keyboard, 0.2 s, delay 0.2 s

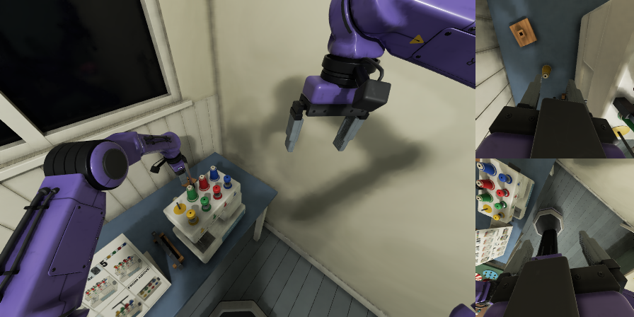R 159 200 260, 0 100 0, 100 0 3, 94. L -271 589 493, 1 100 0, 66 -1 -75, 50. Base. Camera 1520, 0 68 73, 100 0 0

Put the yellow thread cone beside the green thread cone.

L> a18 f37 s6 q1
